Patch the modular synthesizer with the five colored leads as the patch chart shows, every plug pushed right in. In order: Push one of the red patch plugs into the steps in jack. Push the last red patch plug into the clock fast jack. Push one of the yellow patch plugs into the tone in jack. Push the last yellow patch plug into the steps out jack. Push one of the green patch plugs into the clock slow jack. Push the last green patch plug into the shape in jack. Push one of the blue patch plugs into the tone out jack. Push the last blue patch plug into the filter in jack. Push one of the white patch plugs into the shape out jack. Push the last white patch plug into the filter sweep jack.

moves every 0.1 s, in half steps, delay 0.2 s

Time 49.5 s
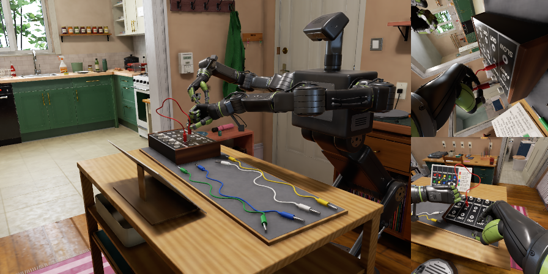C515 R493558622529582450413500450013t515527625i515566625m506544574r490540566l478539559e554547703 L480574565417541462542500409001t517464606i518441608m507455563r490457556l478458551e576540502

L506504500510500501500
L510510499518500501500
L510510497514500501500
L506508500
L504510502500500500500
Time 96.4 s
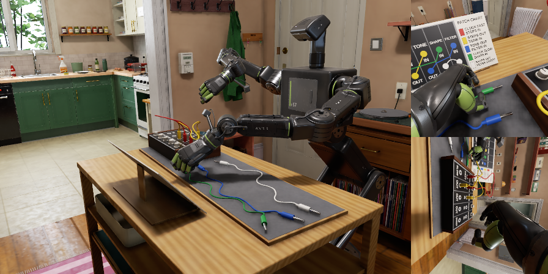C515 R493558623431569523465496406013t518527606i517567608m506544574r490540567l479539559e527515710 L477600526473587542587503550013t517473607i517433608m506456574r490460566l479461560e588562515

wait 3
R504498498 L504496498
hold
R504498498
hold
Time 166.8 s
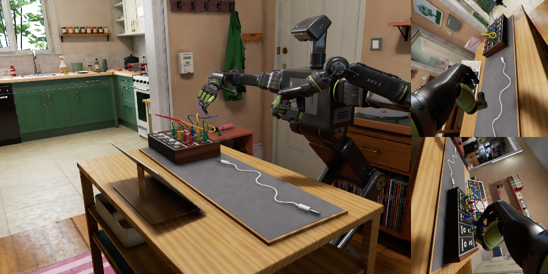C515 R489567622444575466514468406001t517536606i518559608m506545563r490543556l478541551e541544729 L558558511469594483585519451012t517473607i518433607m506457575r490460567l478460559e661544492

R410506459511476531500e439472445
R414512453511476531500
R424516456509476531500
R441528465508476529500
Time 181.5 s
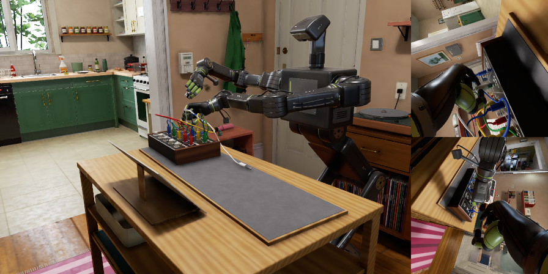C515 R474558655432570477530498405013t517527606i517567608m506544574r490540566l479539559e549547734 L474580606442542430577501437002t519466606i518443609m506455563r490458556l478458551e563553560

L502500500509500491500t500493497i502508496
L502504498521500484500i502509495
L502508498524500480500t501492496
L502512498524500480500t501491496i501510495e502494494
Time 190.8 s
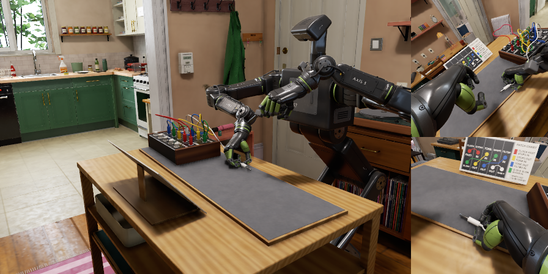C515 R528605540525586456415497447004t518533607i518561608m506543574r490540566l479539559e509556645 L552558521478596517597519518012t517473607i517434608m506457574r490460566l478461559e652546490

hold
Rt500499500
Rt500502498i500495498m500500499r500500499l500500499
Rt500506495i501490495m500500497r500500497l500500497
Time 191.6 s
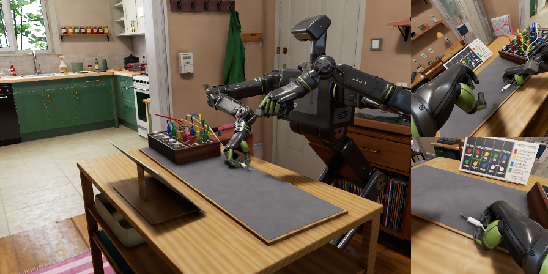C515 R527605540524586456415497447000t518536605i518559607m506543572r490540564l479539557e509556645 L552558520478596517597519518012t517473607i517434608m506457574r490460566l478461559e652546490

Rr500500498l500500498
Rt500502499i500498499m501500500r500501500l501500500
Rt500497500i500503500m500500502r500500502l501499502
R500496502t500494502i499506500m500501504r500501504l500499504
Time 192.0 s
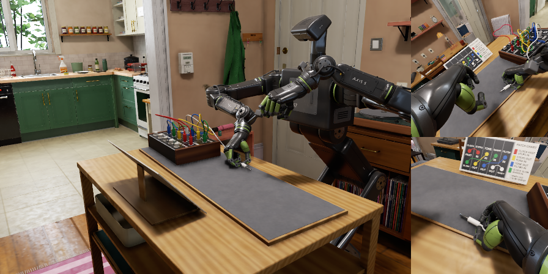C515 R527605540524586456415497447001t518535606i518558607m506543569r490540561l479540555e509556645 L552558521478596517597519518012t517473607i517434608m506457574r490460566l478461559e652546490

Rt500494502i499506500
R504496496500506500500t500496501m500500502r500500502l500500503
R507496489500512502500m500500502r500500502
R509498487500516502500r500500501l500500501
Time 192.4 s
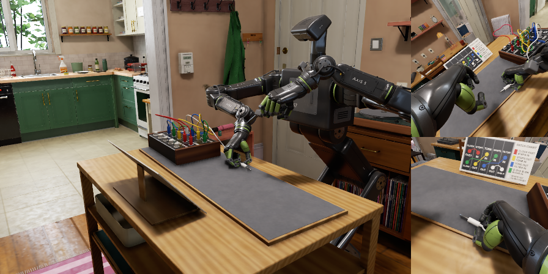C515 R527605540525586456415497447008t518531607i518563607m506544572r490540565l479539558e509556645 L552558521478596517597519518012t517473607i517434608m506457574r490460566l478461559e652546490

R507500487500516500500t500505499i501495500m500500502
hold
R502500500
Rt500502500i500495500
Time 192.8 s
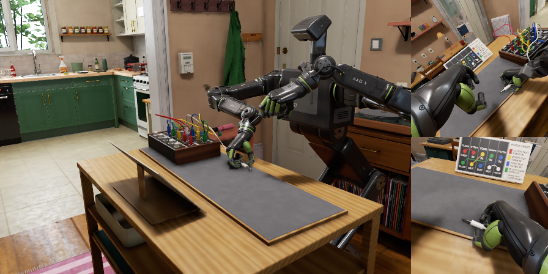C515 R529605537520587454410497456009t518530607i518564608m506544574r490540566l479539559e511557640 L552558520478596517597519518012t517473607i517434608m506457574r490460566l478461559e652546490

Rt500497500i500499500 L500498504
Rt500502498i501495498m500500498r500500499l500500499
Rt501508496i502491495m500500497r500500497l501500497
Rt500506497i501494497m500500497
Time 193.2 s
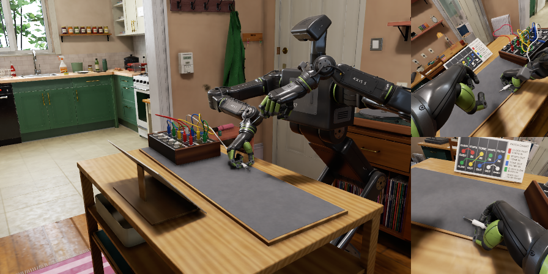C515 R529605536519586454410497457004t518533606i518559608m506544574r490540566l479539559e511558639 L552558521478596517597519518012t517473607i517434608m506457574r490460566l478461559e652546490

Rt500504498i500496498m500500497r500500497
Rt500504499m500500497r500500497l501501497
R500496502m500500497
R498482504500500502500i501495498m500500497r500500497
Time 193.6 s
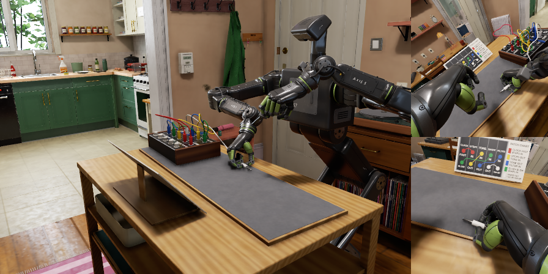C515 R529605536519587454410497457002t518534605i519558607m506544571r490540563l479539557e511558639 L552558521478596517597519518012t517473607i517434608m506457574r490460566l478461559e652546490

R500466504500498504500t500505498m500500497r500500497l500500498
R503446508503492510500
R503430512503486518500m500500497r500501497l500500498e492444505
R504420522504480524500e491432513
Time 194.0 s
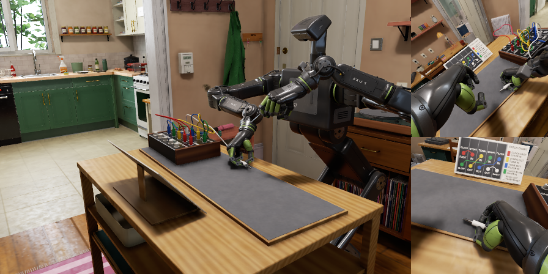C515 R529602537518587454410496457002t517534606i518558607m507544567r491540560l479540554e511556639 L552558521478596517597519518012t517473607i517434608m506457574r490460566l478461559e652546490

R505416536506476528500
R506420550506476530500m500501498r499501499l500501499
R507428560506476530500
R504440570508476529500i501494498r499501499
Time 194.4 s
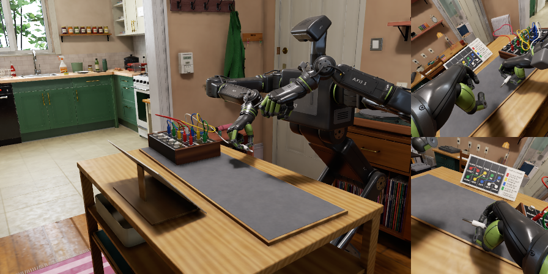C515 R529586541509591459418484445002t517534606i519558607m507544564r491541557l479540552e509543643 L552558520478596517597519518012t517473607i517434608m506457574r490460566l478461559e652546490

R500450576508476527500t501507497i501493497r500502499l500501500e496450573
R491462583506476528500t501505498e499462586
R483470586506476528500t501507497e502476598
R475478586506474530500t501508496i501492496e509486608
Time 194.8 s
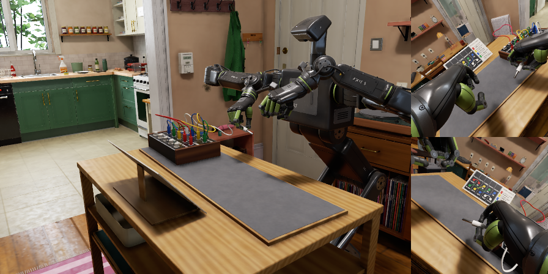C515 R529573555495593465435470430002t517534606i519558608m507545563r490542556l479541551e508532656 L552558521478596517597519518012t517473607i517434608m506457574r490460566l478461559e652546490

R471482585506474530500t501507497i501493497e517492611
R468488583506476528500t501505498i501495498e523502613
R464490583506476528500i501495497e533508616
R460492581506476530500
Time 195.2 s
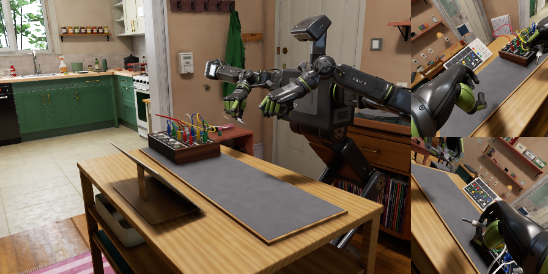C515 R524568573481592467456462419002t517534606i518557608m507545563r490543556l478542551e510528679 L552558521478596517597519518012t517473607i517434608m506457574r490460566l478461559e652546490

R456494580506476530500
R458496580506476530500
R460498581506476530500
R458500582506474530500
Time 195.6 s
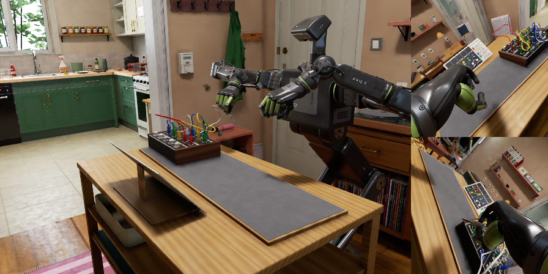C515 R515566591466588467480459411002t517534606i518558608m507545563r490543556l478542551e518531703 L552558521478596517597519518012t517473607i517434608m506457574r490460566l478461559e652546490

R456500578506474530500
R456500574506476530500
R453500570506478530500
R451502566506478528500
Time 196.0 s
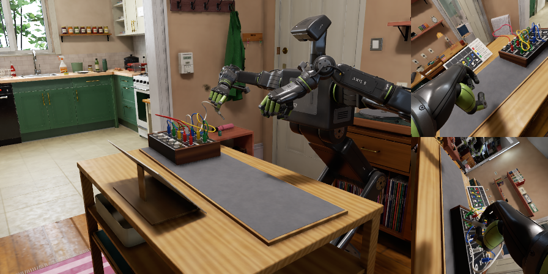C515 R504566611453580464508463408002t517534606i518558608m507545563r490543556l478542551e537541726 L552558521478596517597519518012t517473607i517434608m506457574r490460566l478461559e652546490

R447502562506478528500
R440506549506476530500
R430510530506476530500
R424516502508476529500
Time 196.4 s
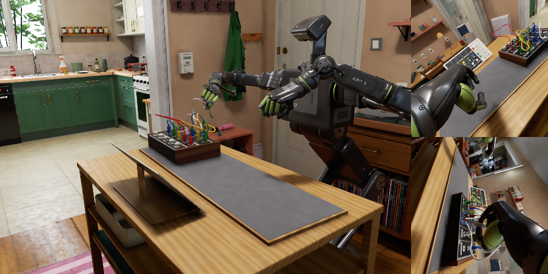C515 R494567623444573460527470409002t517534606i518558608m507545563r490543556l478542551e544545731 L552558521478596517597519518012t517473607i517434608m506457574r490460566l478461559e652546490

R424522474509476531500
R431524461509476531500
R441522465507476532500e450480456
R454516474506478530500t500505498e461484463
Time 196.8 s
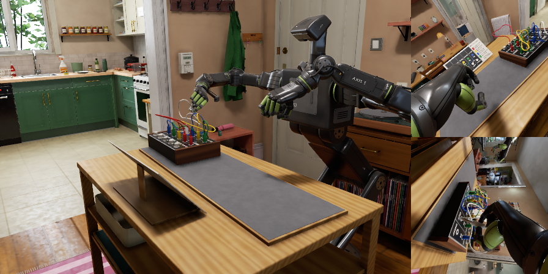C515 R478570624438562452548483414002t517534606i518558608m507545563r490543556l478542551e538543727 L552558521478596517597519518012t517473607i517434608m506457574r490460566l478461559e652546490

R467510483504482524500e472492472
R483506489503488516500
hold
R502498500
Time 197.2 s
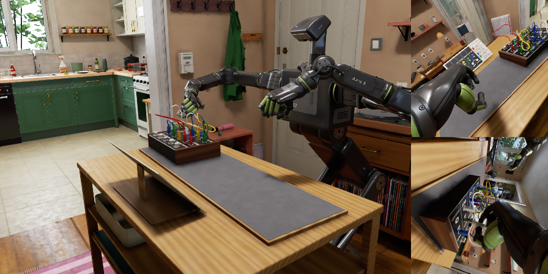C515 R467574618435552445564498423002t517534606i518558608m507545563r490543556l478542551e529540719 L552558521478596517597519518012t517473607i517434608m506457574r490460566l478461559e652546490

hold
hold
hold
hold
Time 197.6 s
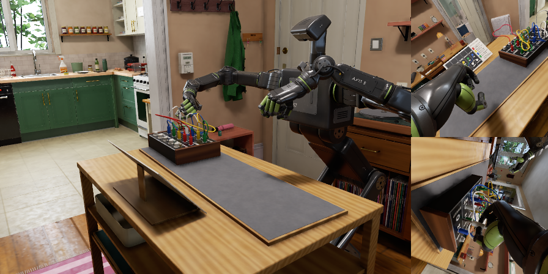C515 R466574617434550444565500424002t517534606i518558608m507545563r490543556l478542551e528540718 L552558521478596517597519518012t517473607i517434608m506457574r490460566l478461559e652546490

hold
hold
hold
hold
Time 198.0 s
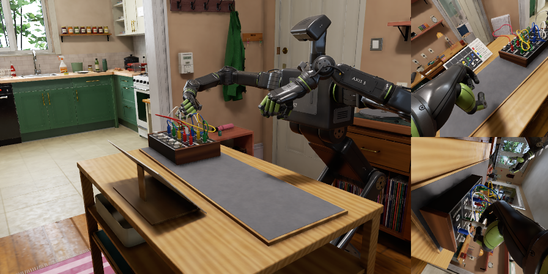C515 R466574617434550444565500424002t517534606i518558608m507545563r490543556l478542551e528540718 L552558521478596517597519518012t517473607i517434608m506457574r490460566l478461559e652546490

hold
R504506498498500506500
R506512496497500510500
R504512498497500508500
R502510498
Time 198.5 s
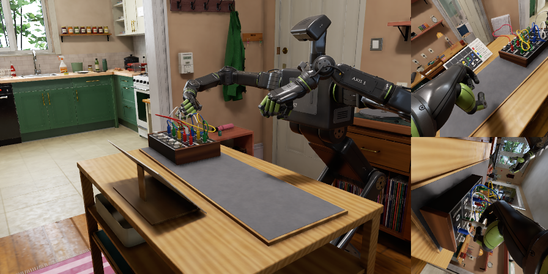C515 R466575617433548443565501424002t517534606i518558608m507545563r490543556l478542551e528541718 L552558521478596517597519518012t517473607i517434608m506457574r490460566l478461559e652546490

R502508500
R502510500
R502510500
R502510500
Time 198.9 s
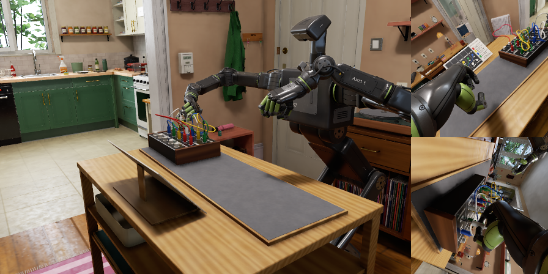C515 R466577616432546443565502424002t517534606i518558608m507545563r490543556l478542551e528541718 L552558521478596517597519518012t517473607i517434608m506457574r490460566l478461559e652546490

R502506500
hold
hold
R502502500511500487500t501506497i501494497
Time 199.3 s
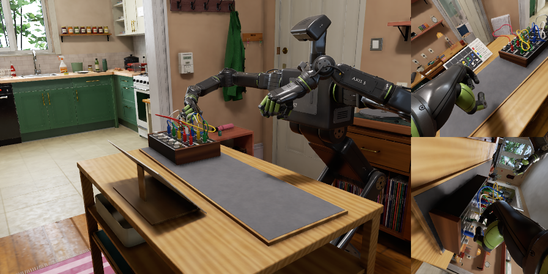C515 R466580616432546443565502424002t517534606i518558608m507545563r490543556l478542551e528542718 L552558521478596517597519518012t517473607i517434608m506457574r490460566l478461559e652546490

R500504500522500476500t502508496i502492496
R500508500526500472500
R500512500524500472500i502491495
R498516500515502483500t502509496i501490495
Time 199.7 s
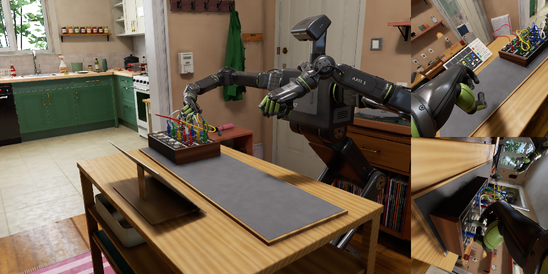C515 R466581616436556447565502424002t517534606i519558608m507545563r490543556l478542551e526540716 L552558521478596517597519518012t517473607i517434608m506457574r490460566l478461559e652546490

R500520500506500494500t502511495i501488494
R502522502502500498500t502513494i502487493
R502526502t503515493i503485492
R500530500t503516492i503484490
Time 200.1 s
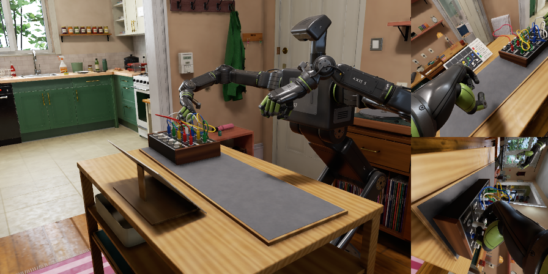C515 R466583616444569454565502424002t517534605i518558608m507545563r490543556l478542551e523537711 L552558521478596517597519518012t517473607i517434608m506457574r490460566l478461559e652546490

R498536500t504518491i504482489
R496536498
R496538496
R496534496
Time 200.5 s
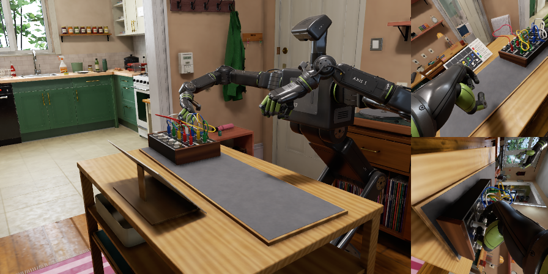C515 R466585616444569454565502424002t516535605i519558608m507545563r490543556l478542551e522538711 L552558521478596517596519518012t517473607i517434608m506457574r490460566l478461559e652546490

hold
R496534496
R496532496
R498518498
R502504502
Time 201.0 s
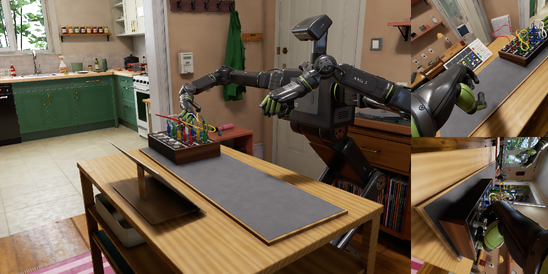C515 R466587616444568453565501424002t515535605i518558607m507545563r490543556l478542551e522539711 L553557521478596517596519518012t517473607i517434608m506457574r490460566l478461559e652546490

R502500500
hold
hold
R502502500
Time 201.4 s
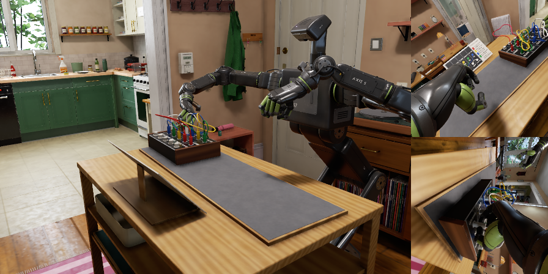C515 R466586616445570454565502424002t516535605i518558608m507545563r490543556l478542551e522539711 L552558521478596517597519518012t517473607i517434608m506457574r490460566l478461559e652546490

R502500500t503512494i502488492m500499502r500499502l500500501
Rt502502499i500500497m500499506r500499503l501497503
Rt502494500i499508499m500499510r500498508l501498507
Rt502493501i499509500m500500509r500499505l501498507
R504498498t501492502i499509501m499500508
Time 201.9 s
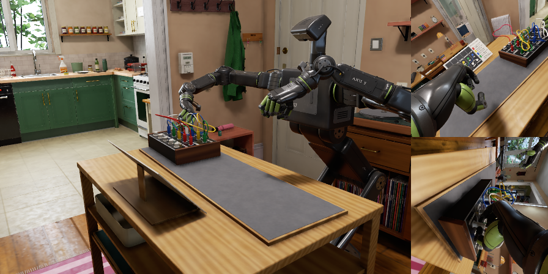C515 R466586617445569454565502424001t516535605i518558608m507544565r490542558l478541552e522539711 L552558521478596517597519518012t517473607i517434608m506457574r490460566l478461559e652546490

R506486502t500496501i499503500m499500506r500500503l500500502
R513474509500504500500t500499500m499501505l500500501
R526458520500510500500i500499500
R540444529500514500500t499494500i499506500m500500499r500499501
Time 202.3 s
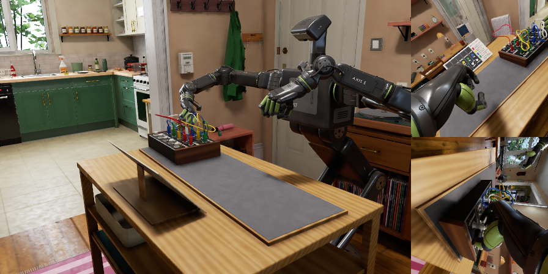C515 R467585617445569454565502424014t518527607i517568608m506543574r490541563l479539559e523538712 L552558521478596517597519518012t517473607i517434608m506457574r490460566l478461559e652546490

R555434536500518500500t498487503i498512502r500499501
R567430537500520500500t498489502
R576428520500522500500t499493501i499506501
R576430498500522500500
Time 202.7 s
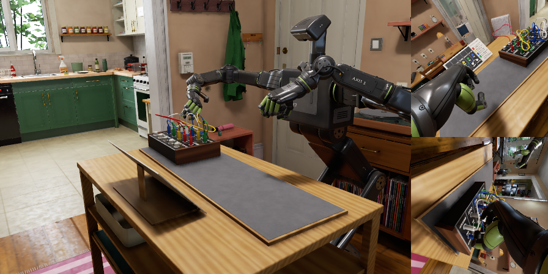C515 R474575623440569460557502418022t517521607i516573608m506543575r490540566l479539559e531538721 L552558521478596517597519518012t517473607i517434608m506457574r490460566l478461559e652546490

R563444485500520500500
R545460482500516498500
R523478488
R508492497
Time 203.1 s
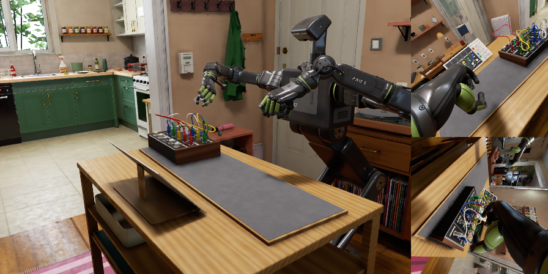C515 R489561625434569470543502410032t516515608i516579609m506543575r490540566l479539559e537540727 L552558521478596517597519518012t517473607i517434608m506457574r490460566l478461559e652546490

R502498502500500500500
hold
hold
hold
